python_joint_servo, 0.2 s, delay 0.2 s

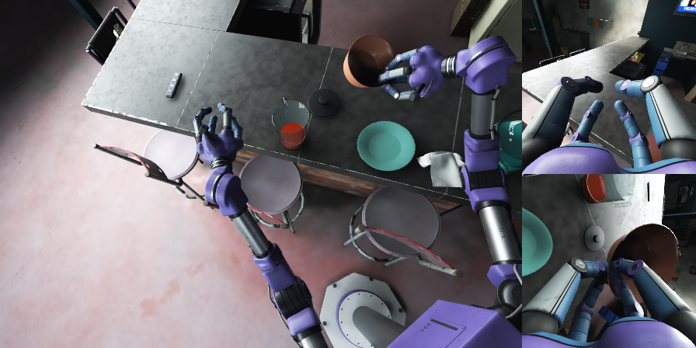R joints 60 43 89 106 -130 88, 700 -471 301, 69 26 -67, 66 -60 45, 3, tips 0 -12 177, 10 0 178, 1 11 176, -10 -2 177. L joints 69 -12 61 38 -63 138, 944 8 349, 87 -47 -16, -19 -62 76, 38, tips 0 29 179, 28 0 178, 0 -29 179, -29 0 179. Camera 414 100 1096, 35 -9 -93, -61 -78 -15
right.servo_j([1.050, 0.755, 1.552, 1.844, -2.263, 1.540])
right.gripper.move(0.003)
right.move_thumb(0.000, -0.012, 0.177)
right.move_index(0.010, 0.000, 0.178)
right.move_middle(0.001, 0.011, 0.176)
right.move_ring(-0.010, -0.002, 0.177)
left.servo_j([1.209, -0.209, 1.066, 0.655, -1.098, 2.403])
left.gripper.move(0.038)
left.move_thumb(0.000, 0.029, 0.179)
left.move_index(0.028, 0.000, 0.178)
left.move_middle(0.000, -0.029, 0.179)
left.move_ring(-0.029, 0.000, 0.179)

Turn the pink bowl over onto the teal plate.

right.servo_j([0.843, 0.928, 1.754, 2.078, -2.350, 2.072])
right.gripper.move(0.000)
right.move_thumb(0.001, 0.012, 0.159)
right.move_index(-0.029, -0.006, 0.146)
right.move_middle(-0.002, -0.024, 0.149)
right.move_ring(0.025, 0.000, 0.147)
left.servo_j([1.209, -0.210, 1.066, 0.651, -1.098, 2.405])
left.move_index(0.029, 0.000, 0.178)
left.move_ring(-0.029, 0.000, 0.178)
